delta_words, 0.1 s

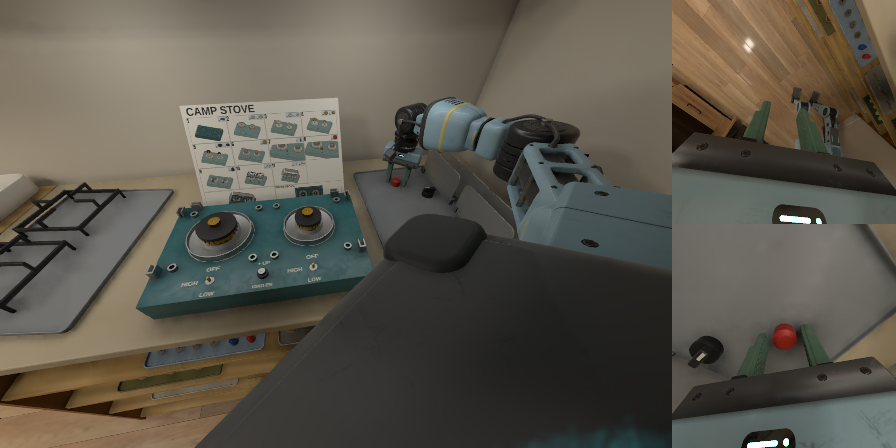R 208 451 643, -1 100 0, -87 -1 49, 45. L -423 251 -128, 0 100 0, 71 0 71, 38. Base. Head -46 46. Camera 472, 0 72 69, 100 0 0

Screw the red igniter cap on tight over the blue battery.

R right 0 close 28 L right 0 tipaway 0 B500500500
